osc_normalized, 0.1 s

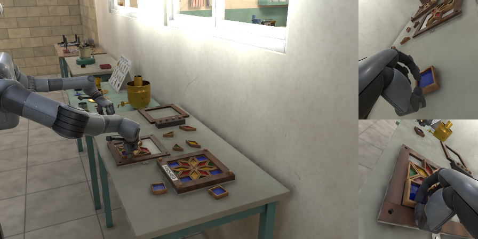R 540 -71 846, 0 8 -100, 29 95 8, 0, tips 17 37 107, 24 53 109, 6 45 64, -14 43 57. L 546 433 855, 13 -16 -98, -57 80 -21, 3, tips 17 -33 107, 25 -61 109, 6 -44 75, -13 -40 66. Base. Camera 242 -1384 1547, 36 86 -37, 92 -39 -2

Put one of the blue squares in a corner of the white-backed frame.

[-0.005, -0.002, -0.018, 0.000, 0.000, 0.000, 1.00, 0.000, 0.000, 0.000, 0.000, 0.000, 0.000, 0.000, 0.000, 0.000, 0.000, 0.000, 0.000, 0.000, 0.000, 0.000, 0.000, 0.000, 0.000, 0.93, 0.000, 0.000, 0.000, 0.000, 0.000, 0.000, 0.000, 0.000, 0.000, 0.000, 0.000, 0.000, 0.000, 0.000, 0.000]
